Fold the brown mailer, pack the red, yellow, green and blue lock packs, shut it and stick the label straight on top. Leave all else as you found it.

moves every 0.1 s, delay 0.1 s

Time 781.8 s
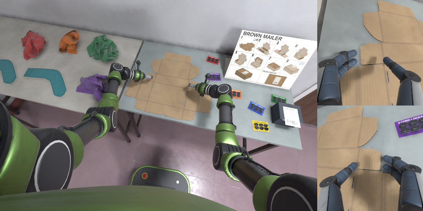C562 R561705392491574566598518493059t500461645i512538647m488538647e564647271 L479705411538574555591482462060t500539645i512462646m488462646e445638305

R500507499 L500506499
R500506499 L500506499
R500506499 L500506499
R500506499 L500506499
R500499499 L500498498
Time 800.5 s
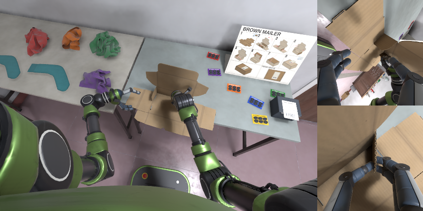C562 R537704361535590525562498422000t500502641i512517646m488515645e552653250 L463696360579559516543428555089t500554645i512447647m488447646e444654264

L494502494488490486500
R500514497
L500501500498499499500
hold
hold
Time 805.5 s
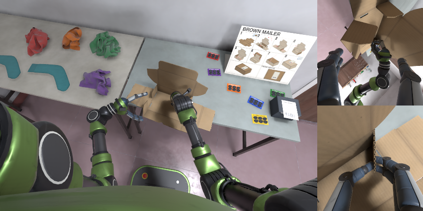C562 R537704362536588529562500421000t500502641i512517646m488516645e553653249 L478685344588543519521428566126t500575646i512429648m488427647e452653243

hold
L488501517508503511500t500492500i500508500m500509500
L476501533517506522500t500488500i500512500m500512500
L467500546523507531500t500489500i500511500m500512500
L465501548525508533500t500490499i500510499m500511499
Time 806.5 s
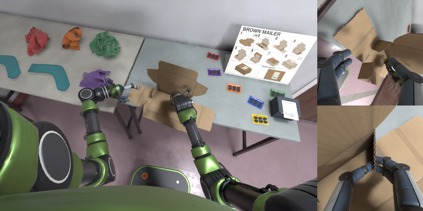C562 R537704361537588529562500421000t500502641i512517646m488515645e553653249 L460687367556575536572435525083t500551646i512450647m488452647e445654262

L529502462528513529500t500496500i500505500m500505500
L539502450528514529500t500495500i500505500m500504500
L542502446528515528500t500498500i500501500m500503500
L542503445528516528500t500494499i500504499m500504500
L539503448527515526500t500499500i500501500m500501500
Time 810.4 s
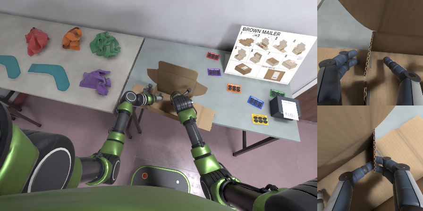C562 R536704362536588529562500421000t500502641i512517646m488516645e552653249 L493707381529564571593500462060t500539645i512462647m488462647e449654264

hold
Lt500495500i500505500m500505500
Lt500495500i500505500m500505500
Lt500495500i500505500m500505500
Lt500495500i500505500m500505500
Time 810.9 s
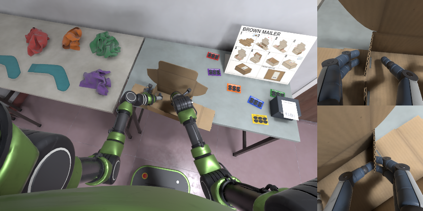C562 R536704362536588529562500421000t500502641i512517646m488516645e552653249 L493707381529564571593500463047t500533645i512468647m488468647e449654264

Lt500495500i500505500m500505500
Lt500495500i500505500m500505500
Lt500495500i500505500m500505500
Lt500495500i500505500m500505500
Lt500495500i500505500m500505500
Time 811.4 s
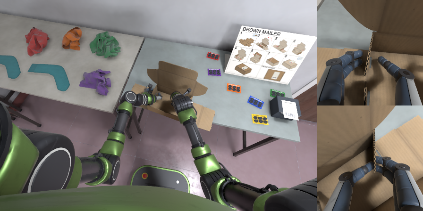C562 R536704362536588529562500421000t500502641i512517646m488516645e552653249 L493707381529564571593500463033t500525645i512476647m488476647e449654264

Lt500495500i500505500m500505500
Lt500495500i500505500m500505500
Lt500495500i500505500m500505500
Lt500495500i500505500m500505500
Lt500495500i500505500m500505500
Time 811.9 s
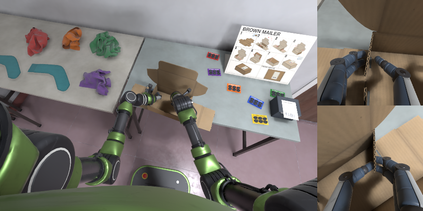C562 R536704362536588529562500421000t500502641i512517646m488516645e552653249 L493707381529564571593500463018t500518645i512483647m488483647e449654264

Lt500495500i500505500m500505500
Lt500495500i500505500m500505500
Lt500495500i500505500m500505500
Lt500495500i500505500m500501500
Lt500495500i500501499
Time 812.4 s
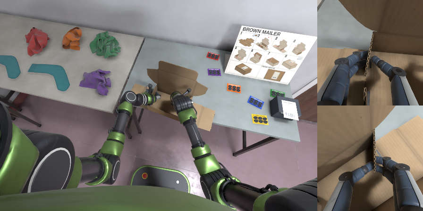C562 R536704362536588529562500421000t500502641i512517646m488516645e553653249 L493707381529564571593500463005t500510645i512489647m488488647e449654264

Lt500498499i500503499m500504499
Lt500491495i500509496m500511496
Lt500483489i500517492m500518492
Lt500478486i500521489m500522489
hold
Li500520490
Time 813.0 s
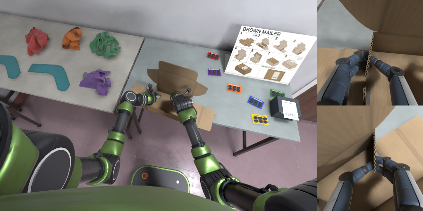C562 R536704361536588529562500421000t500502641i512517646m488516645e553653249 L493707381529564571593500463000t500505643i512492646m488490646e449654264

hold
hold
Lt500480488
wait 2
R498509498500495499500t500509495i500489497m500491497
R494504499502490497500t500499500i500499500m500499500
R490500500503486496500t500499500i500501500m500501500
R488496502503484497500t500498500i500501500m500503500
R487494505503480498500t500497499i500501499m500504500
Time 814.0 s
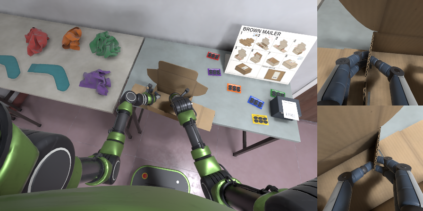C562 R534704361536586535570499429002t500500642i512521647m488516645e553653247 L493707380529564571593500463000t500505643i512492646m488490646e449654263

R488495509502477499500t500486501i500505499m500509500
R490498515501479500500t500473503i500513499m500517501
R493499520501484500500t500470503i500516499
R496499516501490500500t500481502i500515499m500508501
R499499506t500492501i500510499m500500501
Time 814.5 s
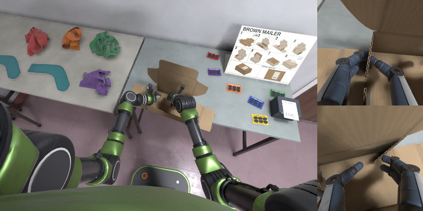C562 R530703367526585546587499451045t500472644i512537646m488532646e553653249 L493707380529563572593500463000t500505643i512492646m488490646e449654263

R503495489500497500500t500499501m500498500
R508490475499497500500i500502500
R515483467495493501500i500500501
R520477466491489502500i500498501
R525472467486485502500i500494501
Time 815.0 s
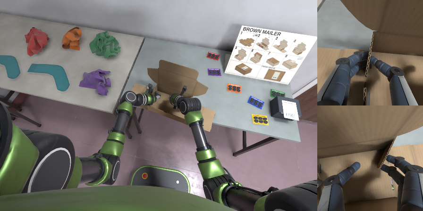C562 R533699360522586545591499458052t500468646i512544646m488531646e554654244 L493707380529563572593500463000t500505643i512492646m488490646e449654263

R527471467484483501500i500491500
R529477460486485498500i500491500
R528485451490488496500i500492500
R526493443493490494500
R523498439495492494500
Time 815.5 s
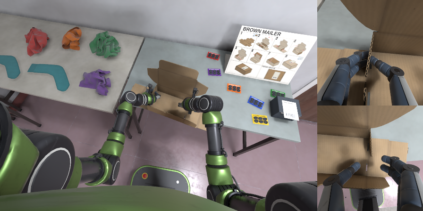C562 R544689343515593533597492479046t500468646i512533646m488531646e556654238 L493707380529564572593500463000t500505643i512492646m488490646e449654263

R519501437496493493500
R515506440496494494500
R512520457496495495500 Lt500481489i500521489m500521489
R510534478496496497500
R511538502497496500500
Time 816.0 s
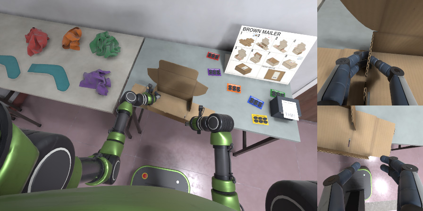C562 R551693320520593530598483489046t500468646i512531646m488531646e556652217 L493707381529563572593500463000t500505643i512492646m488491646e449654264

R513532518498497502500
R513519531498497506500
R510509538498497509500
R501503541497499512500
R492502541496501513500
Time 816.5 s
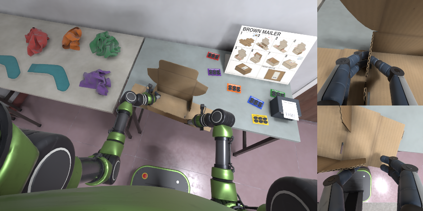C562 R556703330511595528599490495045t500468646i512531646m488531646e555654226 L493707381529563572593500463000t500505643i512492646m488491646e449654264

R480502536495504514500t500499500
R470502528494506514500
R462502516493508511500
R459502505493509508500
R461502493493509506500
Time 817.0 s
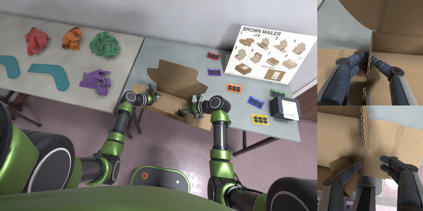C562 R545705342495598519599508488045t500468646i512531646m488531646e557654243 L493707380529563572593500463000t500505643i512492646m488491646e449654263

R466501487494508505500t500499500
R477501488496506503500
R491500494499502501500t500499500
R513499505503497499500
R533498512506493496500
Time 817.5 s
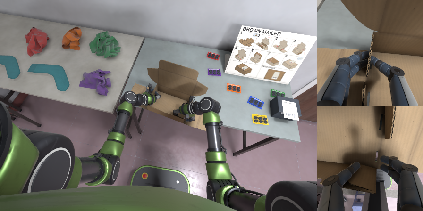C562 R534705339491599513597512479046t500468646i512531646m488531646e556654242 L493707380529563572593500463000t500505643i512492646m488491646e449654263

R547497507508490493500
R550497495508490491500
R546495478507494491500
R539494466506501494500t500501500
R532490458504509500500
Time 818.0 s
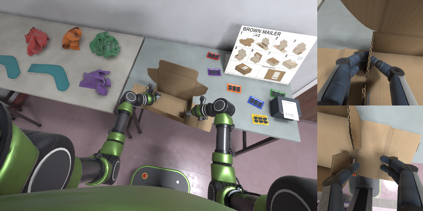C562 R553704338499597523599504491047t500467646i512531646m488531646e557654240 L493707380529563572593500462000t500505643i512492646m488491646e449654263

R525489457502515505500
R516491468500513506500
hold
hold
R500500499500501500500
